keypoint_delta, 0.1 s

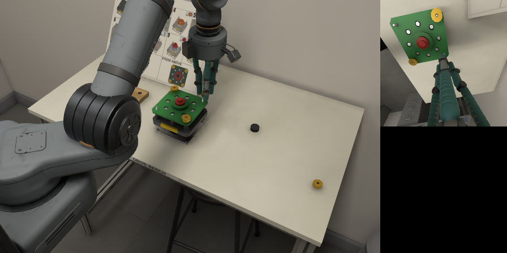R 47 645 830, 0 100 0, -4 0 100, 24. Base. Camera 781, 0 69 73, 100 0 0

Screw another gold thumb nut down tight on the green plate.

R495510509502500507495500495 B500500500
